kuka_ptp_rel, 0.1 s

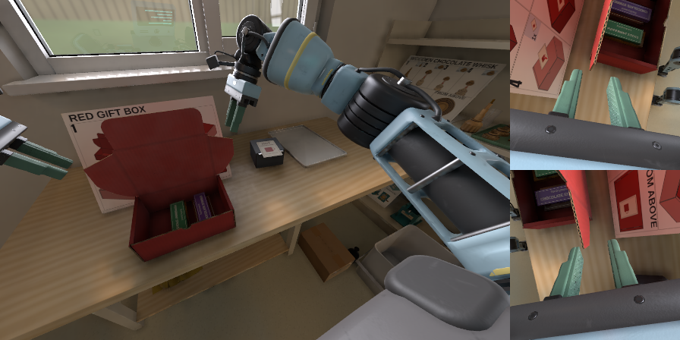R joints 136 21 -80 45 -71 98 -63, 673 -170 232, -1 37 -93, 100 4 0, 31. L joints 138 36 -93 58 -52 85 -64, 656 217 217, 2 -58 -82, -100 -4 0, 31. Torso joints 288. Base. Head -25 39. Camera 227 -35 439, 70 -33 -63, -42 -91 0

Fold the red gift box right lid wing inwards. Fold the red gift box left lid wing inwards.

SET_base({forward -0.1, left 7.7, turn_left -0.71})
